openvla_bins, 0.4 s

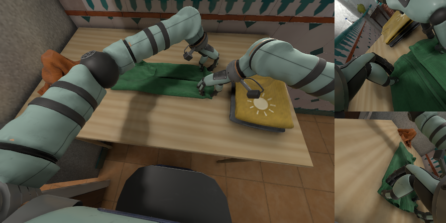R 152 -68 465, 4 43 90, -96 -22 14, 22, tips 12 20 105, 18 54 105, 4 55 105. L 166 -180 516, 4 42 90, -100 3 4, 17, tips 12 -24 105, 18 -53 106, 3 -53 106. Base. Head 8 48. Camera 1204, -4 -42 -91

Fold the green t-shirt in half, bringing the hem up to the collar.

124 128 129 128 128 128 41 127 126 128 128 123 128 128 124 128 124 129 129 128 128 128 0 128 123 127 128 133 128 128 133 127 128 128 128 128 128
